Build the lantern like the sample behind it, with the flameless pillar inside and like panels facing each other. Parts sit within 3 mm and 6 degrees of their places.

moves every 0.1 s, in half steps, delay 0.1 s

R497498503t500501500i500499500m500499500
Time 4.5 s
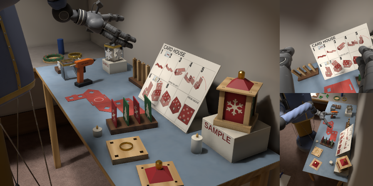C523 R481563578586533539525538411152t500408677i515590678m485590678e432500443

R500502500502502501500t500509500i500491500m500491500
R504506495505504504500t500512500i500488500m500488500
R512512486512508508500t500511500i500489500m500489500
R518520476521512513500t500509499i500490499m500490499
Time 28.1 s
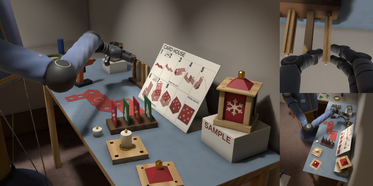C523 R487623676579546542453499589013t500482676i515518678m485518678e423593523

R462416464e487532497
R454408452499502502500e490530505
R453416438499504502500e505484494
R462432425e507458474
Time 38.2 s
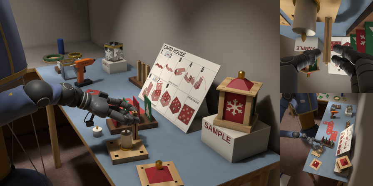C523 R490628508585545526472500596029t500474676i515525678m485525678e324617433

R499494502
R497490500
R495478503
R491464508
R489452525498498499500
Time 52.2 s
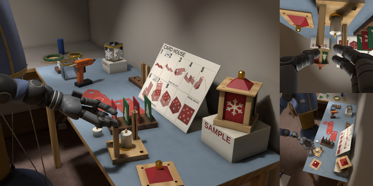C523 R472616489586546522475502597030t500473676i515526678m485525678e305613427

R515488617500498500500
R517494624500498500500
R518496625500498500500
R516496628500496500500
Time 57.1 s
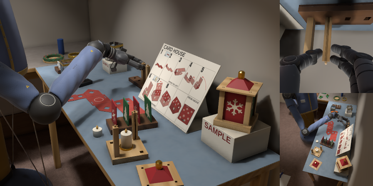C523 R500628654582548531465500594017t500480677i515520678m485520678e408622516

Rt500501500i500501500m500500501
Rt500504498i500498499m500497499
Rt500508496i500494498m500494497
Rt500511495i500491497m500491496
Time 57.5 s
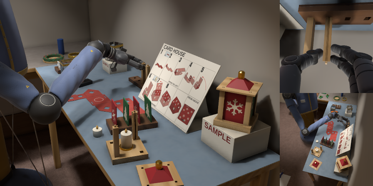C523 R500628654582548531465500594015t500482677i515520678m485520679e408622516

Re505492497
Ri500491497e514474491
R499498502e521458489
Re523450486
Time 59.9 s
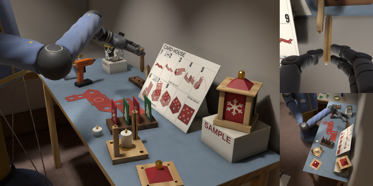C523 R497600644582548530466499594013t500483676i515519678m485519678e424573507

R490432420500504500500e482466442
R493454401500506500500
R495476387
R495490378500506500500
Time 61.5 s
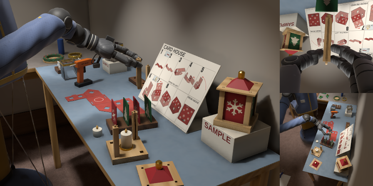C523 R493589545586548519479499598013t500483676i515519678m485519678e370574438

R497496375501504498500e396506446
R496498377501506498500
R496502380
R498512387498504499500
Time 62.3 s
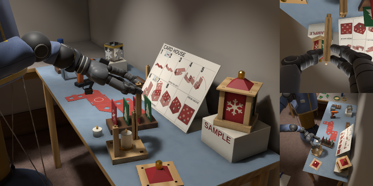C523 R493598497587548514484500599013t500483676i515518677m485519678e334577421

R507600456e459550501
R505586467500502497500e472540505
R503564479
R499540492500502500500
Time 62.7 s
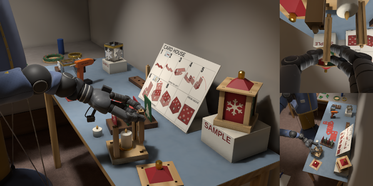C523 R495620487587547513486500599013t500483676i515518677m485519678e325587421

R498518499
hold
hold
hold
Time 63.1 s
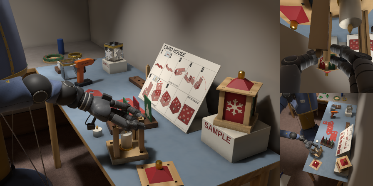C523 R495622486587547512486500599013t500483676i515518677m485519678e324589421

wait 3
R500496503
hold
hold
R499498502498494499500
R499500502498490499500
R499502502500488500500
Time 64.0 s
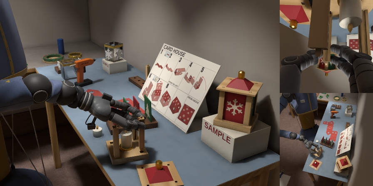C523 R495622486587547513485500599013t500483676i515518677m485519678e324589421

R500500503500490500500
R500498503498494499500
hold
R497498503500498500500
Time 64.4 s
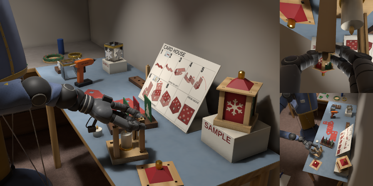C523 R495623486586547519478501598013t500483676i515518677m485519678e323588421

hold
hold
hold
R500500503
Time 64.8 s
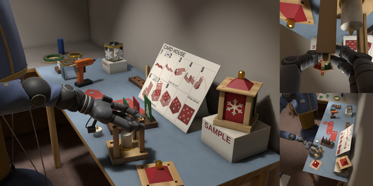C523 R495623486586547520477501597013t500483676i515518677m485519678e323588421

R500504503
R499506502
R499506502
R499506502
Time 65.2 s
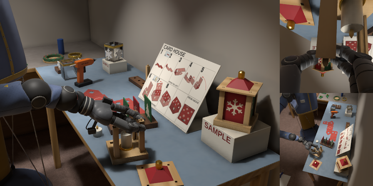C523 R495625486586547520477501597013t500483676i515518677m485519678e323589421

R500506503
R500506503
R499506504
R497502503
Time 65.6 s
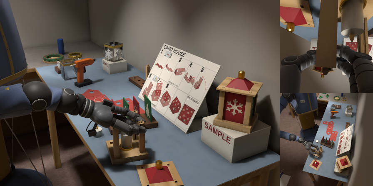C523 R495627486586547520477501597013t500483676i515518677m485519678e323590421

hold
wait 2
Rt500505499i500496499m500496499
Rt500501500i500499500m500499500
Rt500499500i500502500m500502500
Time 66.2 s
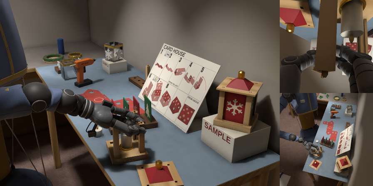C523 R495627486586547520477501597013t500482677i515518677m485519678e323590421

Rt500497500i500503500m500503500
Rt500496499i500504499m500504499
Rt500492500i500506500m500506500
Ri500504500m500504500
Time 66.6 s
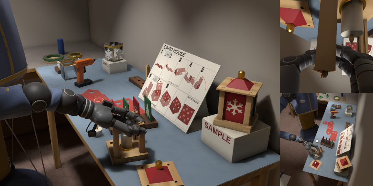C523 R495627486586547520477501597023t500477676i515523677m485523677e323590421

hold
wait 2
R499494502
R497490503i500501501
R493478505
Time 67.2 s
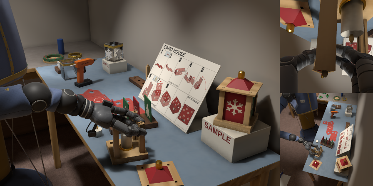C523 R495627486586547520477501597030t500473677i515525677m485525678e323590421

R488464505
R481452515
R473446534
R471448560500498500500
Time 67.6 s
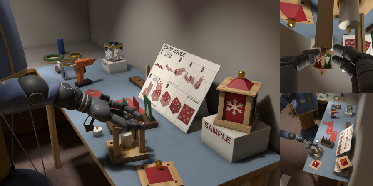C523 R493621487586547520477501597030t500473677i515526678m485525678e322587420

R473456585e520486502
R479470606
R488480617499496502500
R497492622
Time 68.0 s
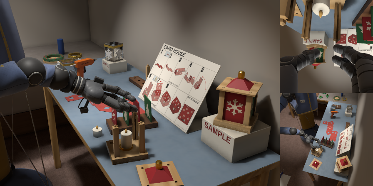C523 R487612503586546520477501597030t500473677i515526678m485525678e326585420

R503496625500496500500e574518528
R504498626500496500500
R503494625500496500500
R503496625
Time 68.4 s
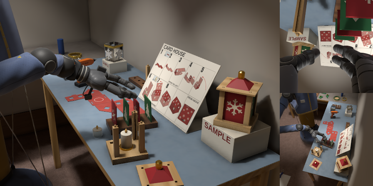C523 R487611529585547523474501597030t500473677i515526678m485525678e343589427

R503498625500496500500e585516548
R505498624e588508551
R505496624502496501500e589512559
R507496626e591514566
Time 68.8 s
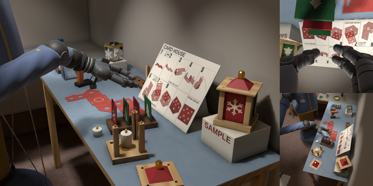C523 R488611555585547525472501596030t500473677i515526678m485525678e362592438

R510498623500496500500
R510498623
R508498624499496502500
R511496624e588500588
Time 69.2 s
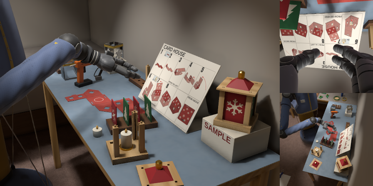C523 R490611582584547527470500595030t500473677i515526678m485525678e382595454

R511496624502498501500e581500590
R511498624502496501500e571504592
R511498624e567506596
R516502621500498500500e562506597
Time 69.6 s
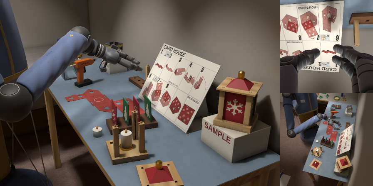C523 R493611608583547529467499595030t500473677i515526678m485525678e400595474

R520512616500498500500e551508590
R527520603500496500500
R530524587
R528526565500498500500
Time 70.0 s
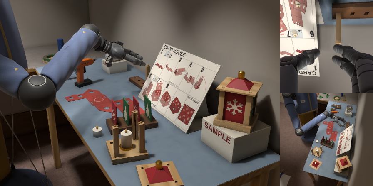C523 R498614632582548531466499594030t500473677i515526678m485525678e412596495

R521520543
R513510522
R505502507
hold
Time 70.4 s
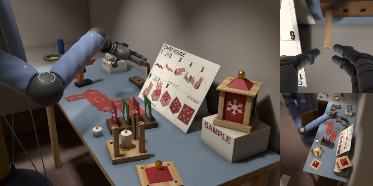C523 R503618642582548531465499594030t500473677i515526678m485525678e415597503

hold
hold
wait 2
R499500502
hold
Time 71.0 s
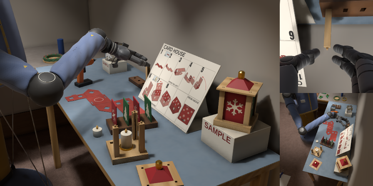C523 R503618642582548531465499594030t500473677i515526678m485525678e415597503

hold
R499498502
hold
R499500502t500501500i500499500
R500504503t500504499i500497499m500498500
R503512505498500499500t500502500i500498500m500499501
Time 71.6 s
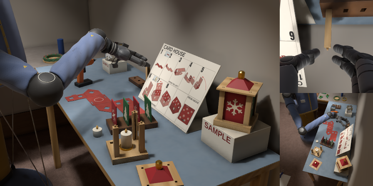C523 R503619642582548531465499594030t500473677i515525678m485525678e415597502

R506520508i500499500e503492497
R506526508e502492501
R508526507
R508526507
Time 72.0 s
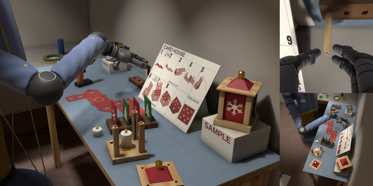C523 R504623643582548531465499594027t500475677i515524678m485524679e416596502

R505520504
R502512504
hold
hold
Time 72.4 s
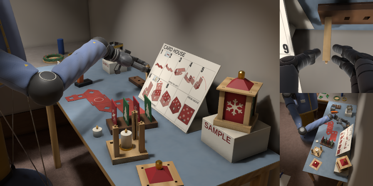C523 R505627644582548531465499594027t500475677i515524678m485524679e415597502

hold
Rt500506500i500495500m500494500
hold
Rt500506500i500495500m500494500
Rt500506500i500494500m500493500
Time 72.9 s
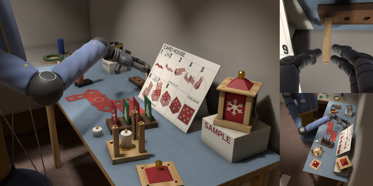C523 R505628644582548531465499594020t500479677i515521678m485521679e415597502

Rt500501500i500495500m500498499
Rt500502500i500499500m500497499
Rt500506497i500497498m500495497
Rt500511495i500495497m500492497
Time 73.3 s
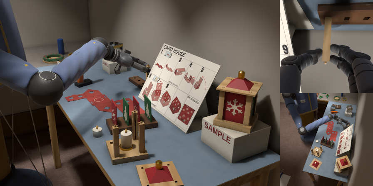C523 R505628644582548531465499594015t500480678i515518679m485518679e415597502

Rt500513495i500492497m500490497
Ri500491497
R499496502t500511496m500490497
R499492502
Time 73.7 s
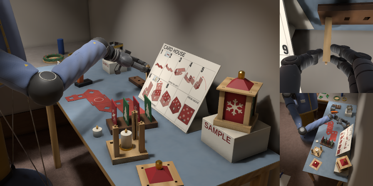C523 R505628644582548531465499594013t500482676i515518678m485518679e415597502

R497482500
R492468493
R483452480
R471438466497502500500
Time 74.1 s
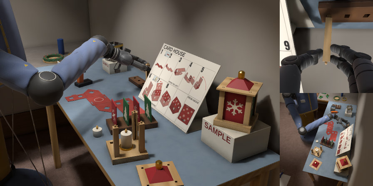C523 R505624643582548531465499594013t500482676i515518678m485518679e415597502

R461430450e489500477
R452424439500504500500e488494468
R447420430500504500500e489486467
R445418426499504502500e495472469
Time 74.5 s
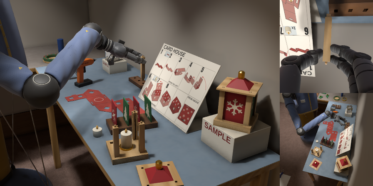C523 R497610633583547530466500594013t500482676i515518678m485518679e413597496

R447422424499506502500e500452463
R448432420e494440455
R450446414499506502500e486416432
R453462405499506502500e469378401
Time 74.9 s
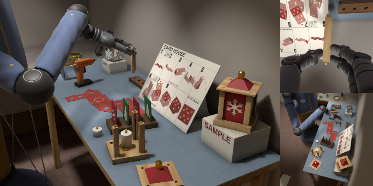C523 R484593613584547528468499595013t500482676i515518678m485518679e410584483

R453476395496506502500e451348380
R455488391497506503500e431368376
R457494388e407434381
R460498385499504502500e398492389
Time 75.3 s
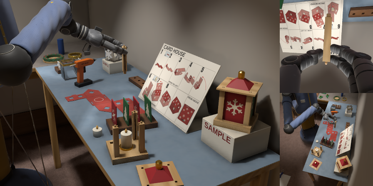C523 R476589594585547525472500596013t500482676i515518678m485518679e402561464

R465500385500504500500e385522394
R468500384500504500500
R473500386500504500500
R475500385501504498500
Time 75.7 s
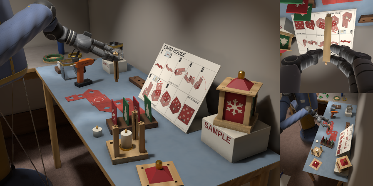C523 R468589568585547522475500597013t500482676i515518678m485518679e379562442

R480506387500504497500
R486518389500504497500e351546433
R492534394e350550443
R499550401501504498500e360556457
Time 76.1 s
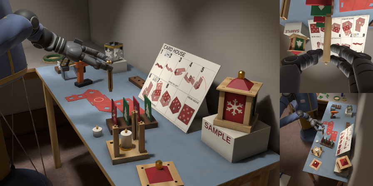C523 R464591543586546519478500598013t500482676i515518678m485518679e350570426

R505562403
R508568406500504500500
R508572406498504499500
R507570413500504497500
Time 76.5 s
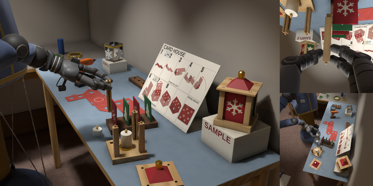C523 R465606519587547517481500598013t500482676i515518678m485518679e320582418

R506564423
R506556441e442514497
R502542464500502500500
R500526484
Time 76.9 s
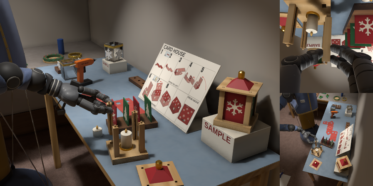C523 R467620503587546515483500598013t500482676i515518678m485518679e308586417

R500514497
hold
hold
R499496502
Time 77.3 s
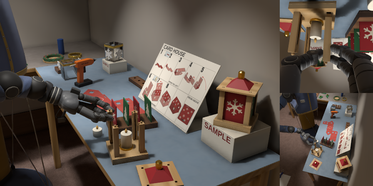C523 R467623502587546515483500599013t500482676i515518678m485518679e307587418

hold
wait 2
R500496506
hold
hold
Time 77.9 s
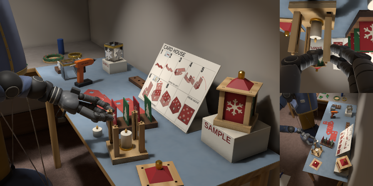C523 R467623502587546515483500599013t500482676i515518678m485518679e307587418

hold
R499496502500496500500
R499496502500492500500
R500498500500488500500
R502500501500486500500
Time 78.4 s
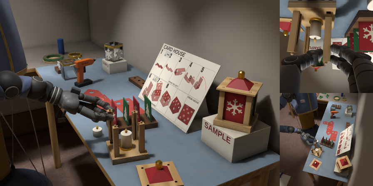C523 R467622502587546517481500598013t500482676i515518678m485518679e307586417

R502500501500488500500
R500498500500490500500
hold
hold
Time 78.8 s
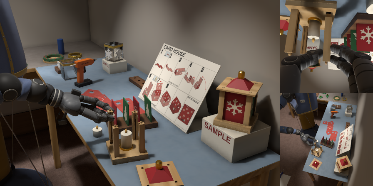C523 R468623502585546525472500596013t500482676i515518678m485518679e305585417

hold
hold
R500502503
R500506503498502499500
R499506504
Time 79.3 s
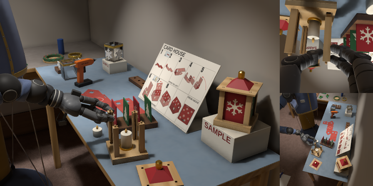C523 R468624502585546525472500596013t500482676i515518678m485518679e305585417

R499506504
R497508503
R499510502
R499508502
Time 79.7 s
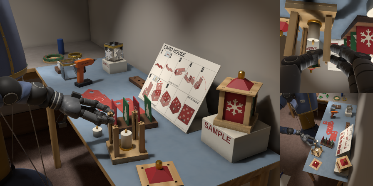C523 R468626502585546524472500596013t500482676i515518678m485518679e305587417

R499506504
hold
R500498503
Rt500510496i500490496
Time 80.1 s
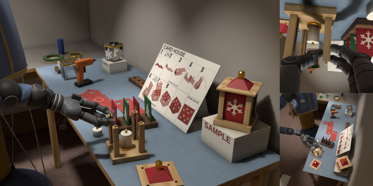C523 R468627502585546524472500596013t500482676i515518678m485518679e304588418

hold
Rt500507497i500493497m500493497
Rt500503499i500498499m500498499
Rt500499500i500501500m500501500
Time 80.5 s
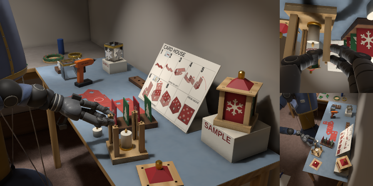C523 R468627502585546524472500596014t500482677i515518678m485518678e304588418

Rt500498500i500503500m500502500
Rt500497500i500504500m500503500
Rt500496500i500504500m500504500
Rt500493500i500505500m500507500
Rm500505500
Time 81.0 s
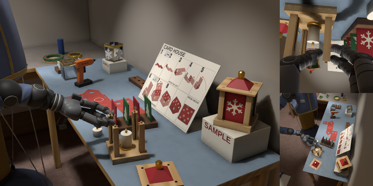C523 R468627502585546524472500596020t500479677i515522678m485521679e304588418

hold
Rt500499500
hold
R497492503
